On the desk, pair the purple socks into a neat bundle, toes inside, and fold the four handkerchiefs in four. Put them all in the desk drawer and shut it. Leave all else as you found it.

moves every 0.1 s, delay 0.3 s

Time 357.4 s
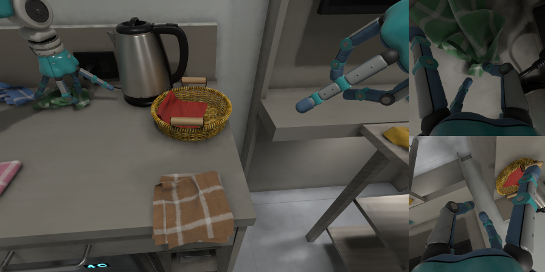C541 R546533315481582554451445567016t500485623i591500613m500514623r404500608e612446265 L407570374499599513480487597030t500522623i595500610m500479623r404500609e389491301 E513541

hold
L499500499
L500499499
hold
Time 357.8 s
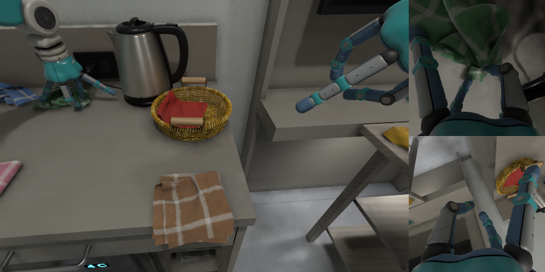C541 R546533315481582554451445567016t500485623i591500613m500514623r404500608e612446265 L407573375499599510481490598030t500522623i595500610m500479623r404500609e393494303 E513541

hold
L500500500
L500502500
L500502500
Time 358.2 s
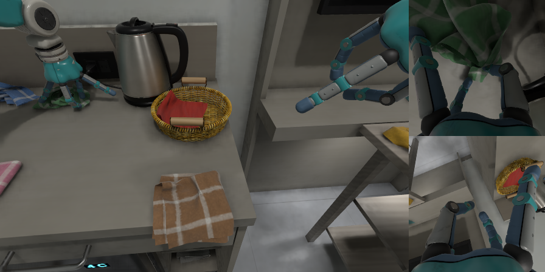C541 R546533315481582554451445567016t500485623i591500613m500514623r404500608e612446265 L407574375499599511481489598030t500522623i595500610m500479623r404500609e393494302 E513541

L500502499
L500503499
hold
hold
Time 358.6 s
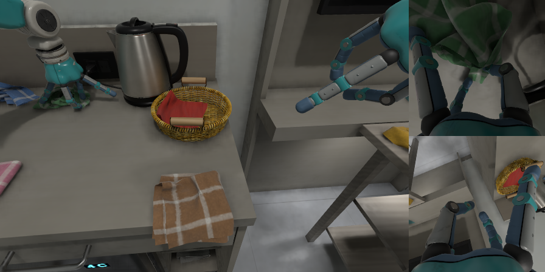C541 R546533315481582554451444567016t500485623i591500613m500514623r404500608e612446265 L406574375499599511481489598029t500522623i595500610m500479623r404500609e394494303 E513541

L499503499m500496502
hold
Lm500495503
Lm500494503
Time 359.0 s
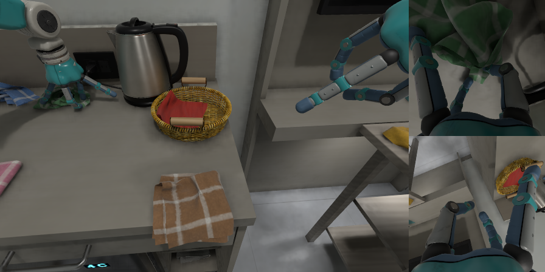C541 R546533315481582554451444567016t500485623i591500613m500514623r404500608e612446265 L407575375499599511481489598027t500522623i595500610m500481622r404500609e394495303 E513541

hold
Lm500493503
hold
Lt500495500m500499503
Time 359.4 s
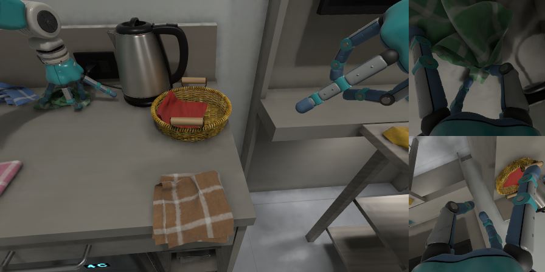C541 R546533315481582554451444567016t500485623i591500613m500514623r404500608e612446265 L407575375499599511481489598027t500522623i595500610m500481622r404500609e395495303 E513541

Lt500494500m500501502
L500503499t500494500m500502502
Lt500494499m500503501
Lt500494500m500502502
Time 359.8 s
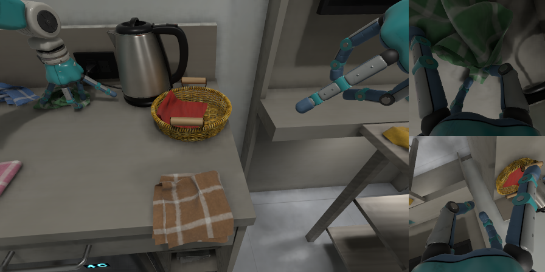C541 R546533315481582554451444567016t500485623i591500613m500514623r404500608e612446265 L407575375499599511481489598024t500520624i595500610m500482622r404500609e395495303 E513541

Lt500495500m500502502
L499503499t500495500m500502502
Lt500495500m500502501
Lt500495500m500503501
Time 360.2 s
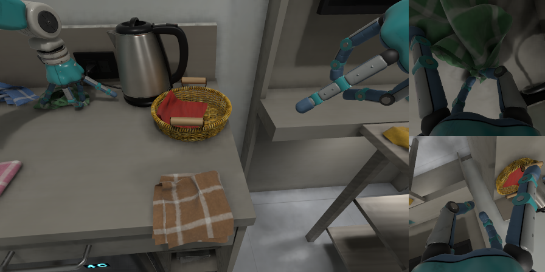C541 R546533315481582554451444567016t500485623i591500613m500514623r404500608e612446265 L407575375499599511481489598010t500512623i595500610m500489622r404500609e395495303 E513541

Lt500499500m500503501
Lm500504501
L499504497t500501499m500504500
Lm500505502
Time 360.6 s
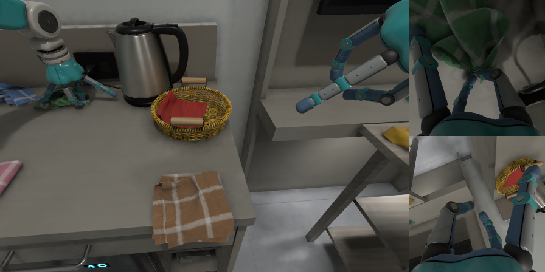C541 R546533315481582554451444567016t500485623i591500613m500514623r404500608e612446265 L407575376499599511481489597003t500508624i595500610m500492623r404500609e395495303 E513541

Lm500505502
L499503498t500496499i501500499m500504501
Lt500490496i499500500m500505495r501500501
Lt500486493i497500503m500509491r504500504
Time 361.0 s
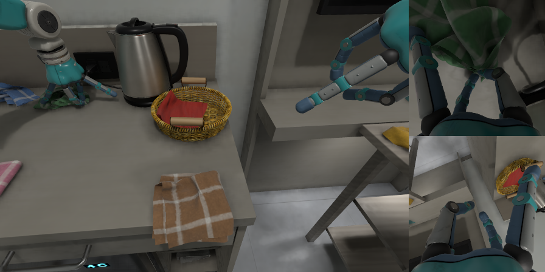C541 R546533315481582554451444567016t500485623i591500613m500514623r404500608e612446265 L407575375499599511481489597001t500512624i595500610m500498624r404500609e395495303 E513541

Lt500486493i495500504r507500505
Li495500504r506500505
Li495500504r505500504
Li495500504r506500504
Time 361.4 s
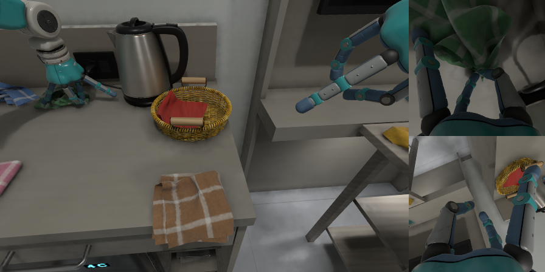C541 R546533315481582554451444567016t500485623i591500613m500514623r404500608e612446265 L407575375499599511481489597000t500510624i592500612m500497623r406500611e395495303 E513541

hold
hold
Lr505500503
Lr506500503
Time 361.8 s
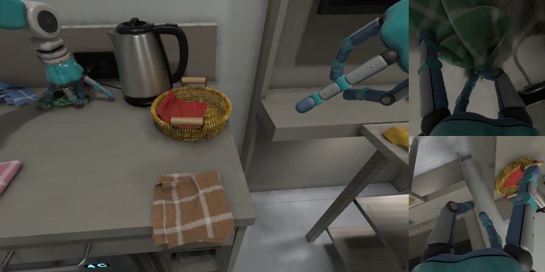C541 R546533315481582554451444567016t500485623i591500613m500514623r404500608e612446265 L407575375499599511481489597000t500510624i587500616m500496623r414500616e395495303 E513541

L499504498
Lr504500502
Lr504500502
hold
L499503497
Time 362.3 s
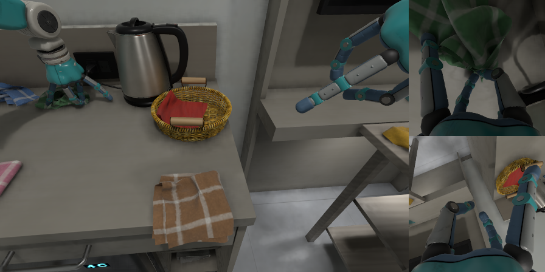C541 R546533315481582554451444567016t500485623i591500613m500514623r404500608e612446265 L407575376499599511481489597000t500510624i585500617m500496623r421500620e395495303 E513541

hold
hold
L499504498
hold
hold
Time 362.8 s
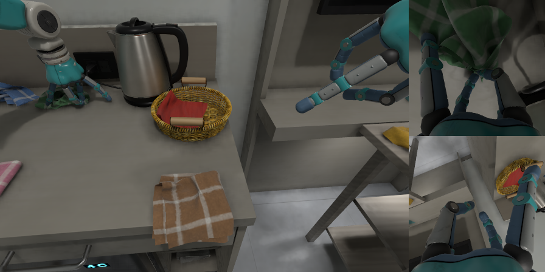C541 R546533315481582554451444567016t500485623i591500613m500514623r404500608e612446265 L407575375499599511481489597000t500509624i585500617m500496623r424500622e395495303 E513541

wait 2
L499499498
L499497496
L500494496
L500489495
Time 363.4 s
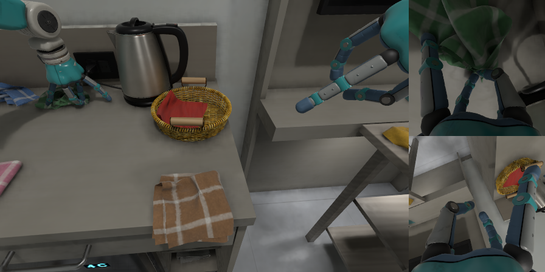C541 R546533315481582554451444567016t500485623i591500613m500514623r404500608e612446265 L407575376499599511481489597000t500509624i585500617m500496623r424500622e395495303 E513541

L500485495t500490495
L500485494
L501486493500498500500
L501487492501497500500
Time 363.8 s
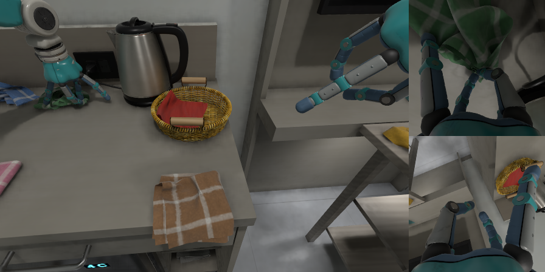C541 R546533315481582554451445567016t500485623i591500613m500514623r404500608e612446265 L407573374499599511481489598000t500509624i585500617m500496623r424500622e392493302 E513541

L501488491502497499500
L500488490502497499500
L500488489501497499500
L501488488501497500500
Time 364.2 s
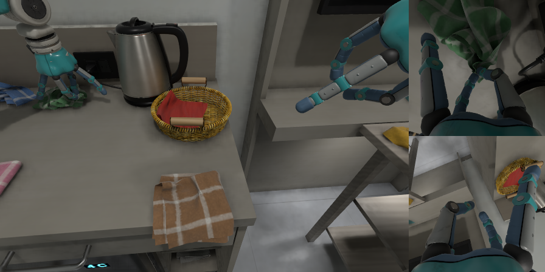C541 R546533315481582554451444567016t500485623i591500613m500514623r404500608e612446265 L407567371499599511479489597000t500509624i585500617m500496623r424500622e386489300 E513541

L501489487501497500500
L500490487501497499500
L500491487501497499500
L501492488501497500500
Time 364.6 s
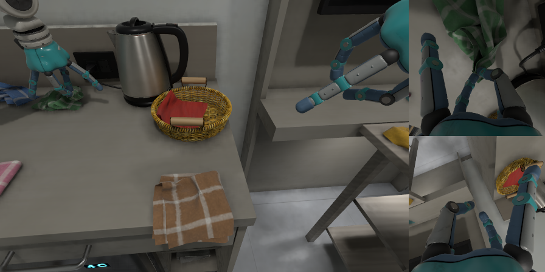C541 R546533315481582554451445567016t500485623i591500613m500514623r404500608e612446265 L407562367499599514474486596000t500509624i585500617m500496623r424500622e380486297 E513541

L501493490501498500500
L500495492
L500497495500499500500
hold
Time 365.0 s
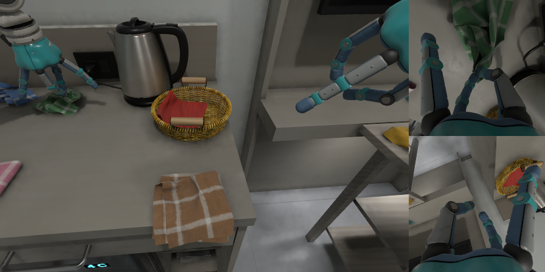C541 R546533315481582554451444567016t500485623i591500613m500514623r404500608e612446265 L407559361499599516469485594000t500509624i585500617m500496623r424500622e375482293 E513541

hold
hold
hold
R500499499 L500498500
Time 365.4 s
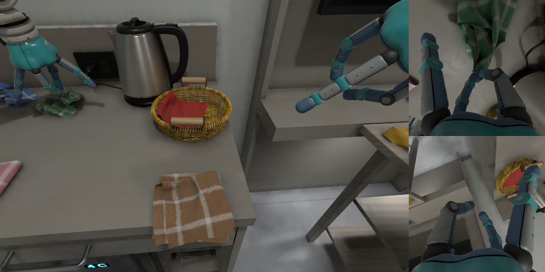C541 R546533315481582554451444567016t500485623i591500613m500514623r404500608e612446265 L407558359498599516468484593000t500509624i585500617m500496623r424500622e373481292 E513541

Re500501501 L500495500e500499499
R500500499e500500502 L500491499e499498498
Re499499503 L500488499501500500500e499496497
Re500499504 L500485499e500493497
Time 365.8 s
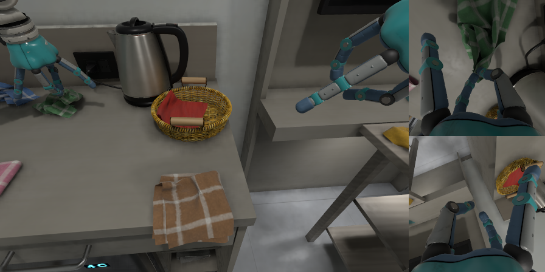C541 R546533315481582554450444567016t500485623i591500613m500514623r404500608e612446265 L407558360498599516468484593000t500509624i585500617m500496623r424500622e373481292 E513541

R500499500e500499504 L500483499e500490498
Re499499504 L500481500e500488498
Re499498503 L500481499e500488498
Re499498503 L500479499e500487498
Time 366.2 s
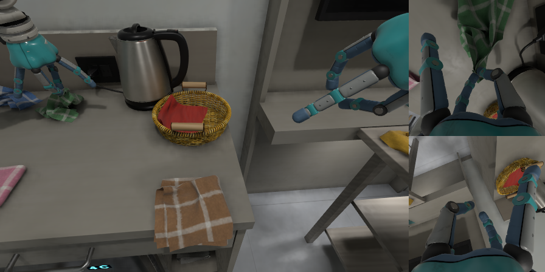C542 R549539313482582554451445567016t500485623i591500613m500514623r404500608e615451265 L411559359498599517469484594000t500509624i585500617m500496623r424500622e376485291 E513541

Re499498503 L500480499e501487498
Re499497502 L500480500e501486499
Re499498502 L499483499e501488499
R500498499e499498501 L500485499e501491498
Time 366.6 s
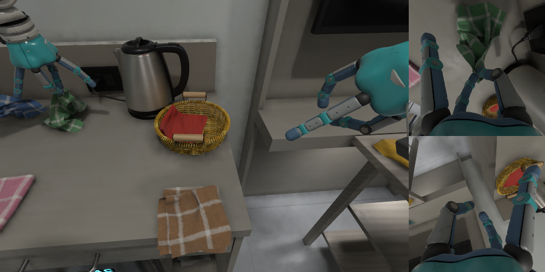C541 R550546311482582554451445567016t500485623i591500613m500514623r404500608e615457264 L412557357498599517469484594000t500509624i585500617m500496623r424500622e377486288 E513541

L500488499e501493499
L500491499e500498498
R500498500
L500497499
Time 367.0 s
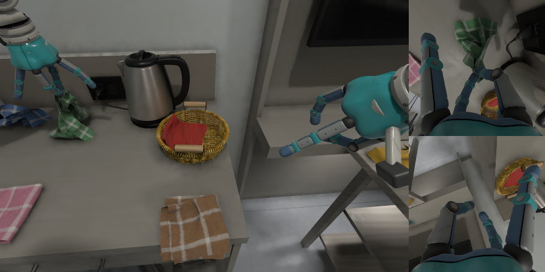C542 R550552314481582554451445567016t500485623i591500613m500514623r404500608e615462268 L412556360498599517468484593000t500509624i585500617m500496623r424500622e377487289 E513541

hold
hold
hold
hold
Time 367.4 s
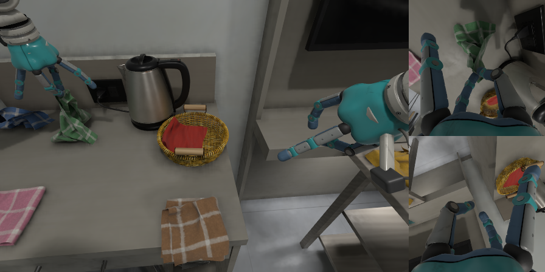C542 R548554314482582554451445567016t500485623i591500613m500514623r404500608e613464268 L410556360498599517469484594000t500509624i585500617m500496623r424500622e375489289 E513541

hold
L500495497500497499500
L501492494501493498500
L502489490502489498500
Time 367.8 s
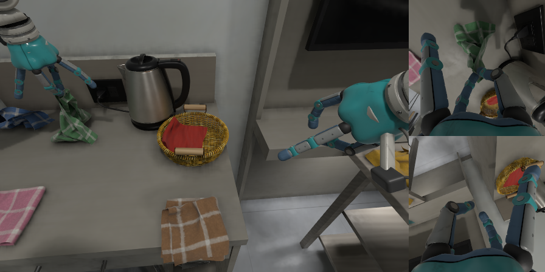C542 R548554314482582554451444567016t500485623i591500613m500514623r404500608e613464268 L410556360498599517469484594000t500509624i585500617m500496623r424500622e375488289 E513541

L503486488503487497500
L503485487503485496500
L504484487502483496500
L504484487502482496500
